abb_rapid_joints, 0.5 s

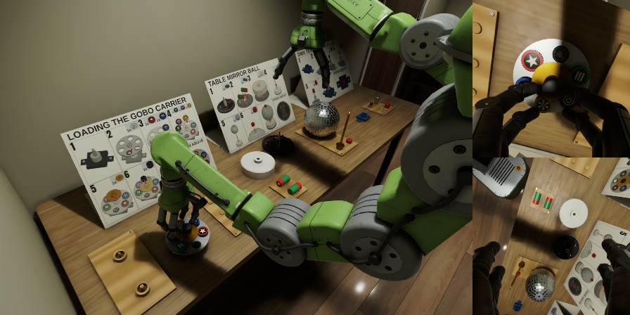R joints -22 68 34 11 122 147 98, 648 38 369, 0 2 -100, 70 71 1, 126, tips 18 -74 147, 18 74 147, -18 74 147, -18 -74 147. L joints 35 11 30 67 127 139 39, 471 469 76, 0 0 -100, -61 79 0, 32, tips 18 24 147, 18 -24 146, -18 -23 146, -18 23 146. Torso joints 796. Base. Camera -61 517 699, 74 -29 -61, -35 -94 2
T_ROB_R: MoveAbsJ [-22.1,67.9,33.6,11.3,121.7,146.9,97.7], vmax, fine, tool0;
T_ROB_R: g_MoveTo 126.1;
T_ROB_R: Set_thumb [18.4,-73.8,146.7];
T_ROB_R: Set_index [18.4,73.7,146.7];
T_ROB_R: Set_middle [-18.4,73.7,146.7];
T_ROB_R: Set_ring [-18.4,-73.6,146.7];
T_ROB_L: MoveAbsJ [35.0,11.5,30.1,67.2,126.6,139.5,39.2], vmax, fine, tool0;
T_ROB_L: g_MoveTo 32.0;
T_ROB_L: Set_thumb [18.3,23.9,146.6];
T_ROB_L: Set_index [18.4,-24.1,146.3];
T_ROB_L: Set_middle [-18.4,-23.3,146.0];
T_ROB_L: Set_ring [-18.4,23.0,146.0];
Set_torso [795.9];
Set_base [0.0,0.0,0.0];

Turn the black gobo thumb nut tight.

T_ROB_L: MoveAbsJ [37.0,12.6,22.2,76.6,122.7,144.8,100.4], vmax, fine, tool0;
T_ROB_L: g_MoveTo 32.3;
T_ROB_L: Set_thumb [18.3,23.2,146.2];
T_ROB_L: Set_index [18.4,-23.9,146.3];
T_ROB_L: Set_middle [-18.4,-22.9,146.0];
T_ROB_L: Set_ring [-18.4,23.3,146.1];
